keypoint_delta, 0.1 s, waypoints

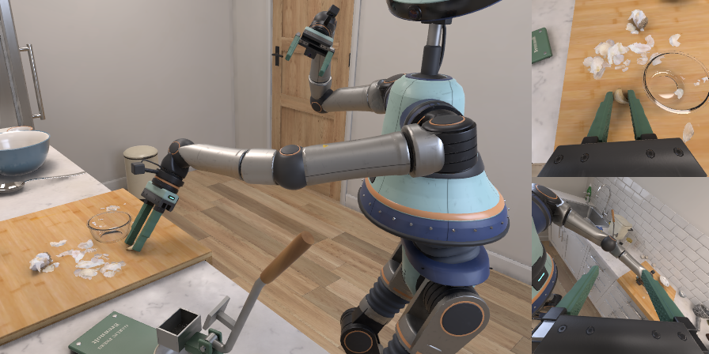R 100 163 1161, -29 36 -89, -91 -40 14, 80. L -293 520 890, -46 79 -41, -67 0 74, 27. Camera 1463, 0 38 93, 100 0 0

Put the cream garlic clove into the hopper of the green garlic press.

R499500500500500500500501500 L501504499501500496495500503
